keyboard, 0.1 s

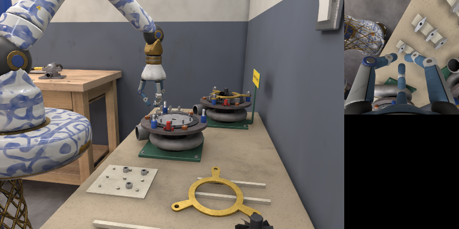R -69 242 980, -1 100 -1, 100 1 -9, 19, tips 0 -20 145, 14 8 145, -14 8 145. Base. Camera 317, 0 28 96, 100 -1 0

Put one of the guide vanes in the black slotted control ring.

> a1 f9 w2 z6 thumb 0 2 0 index 1 1 1 middle -1 1 1
